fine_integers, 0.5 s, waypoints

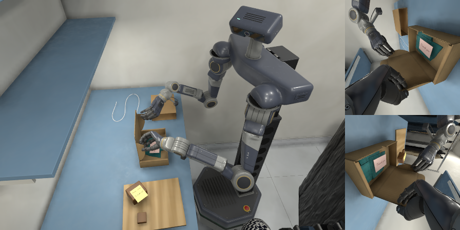R 538 -161 159, 86 -13 -50, 15 99 0, 6, tips 15 33 125, 22 52 125, 5 56 125, -12 59 121, -28 53 109. L 573 61 160, 86 -13 -49, 15 99 0, 5, tips 15 -34 125, 21 -53 125, 3 -55 125, -12 -58 121, -27 -53 109. Base. Camera 576 809 1026, -15 -73 -67, -97 23 -3
53816,-16062,15933,1587,20901,-892,640,1480,3287,12450,2157,5209,12522,458,5645,12510,-1176,5949,12091,-2807,5267,10930,57328,6141,16028,1622,20816,-925,537,1502,-3381,12454,2140,-5319,12480,343,-5517,12462,-1192,-5766,12053,-2725,-5309,10924,0,0,0

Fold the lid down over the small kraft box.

52081,-16625,17035,745,20946,-410,3003,1478,2433,12395,2154,6900,12523,457,6918,12510,-1278,6890,12193,-2732,7152,10953,55840,7167,17113,2516,20744,-1422,2987,1506,-2413,12494,2142,-6824,12529,352,-6848,12509,-1243,-6907,12152,-2739,-7113,10948,-18,-7,1
